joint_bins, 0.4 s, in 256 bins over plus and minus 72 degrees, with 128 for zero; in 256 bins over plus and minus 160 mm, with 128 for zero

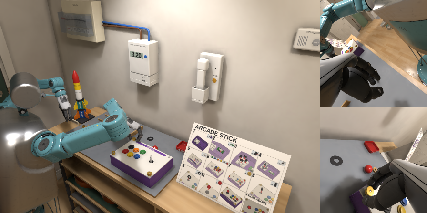R joints 141 52 -120 117 77 -102 125, 521 -339 94, -1 0 -100, 37 -93 0, 25, tips 15 26 124, 24 67 126, 7 67 125. L joints 115 46 -76 123 119 -68 -21, 387 76 143, 0 0 -100, 18 98 0, 15, tips 15 -32 124, 24 -62 125, 6 -61 125. Torso joints 152. Base. Camera -238 -1089 842, 71 53 -46, 59 -80 -1

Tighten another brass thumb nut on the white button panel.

136 161 127 142 115 172 39 67 128 128 128 128 128 128 128 128 128 128 128 128 128 128 128 128 39 128 128 128 128 128 128 128 128 128 126 128 128 128
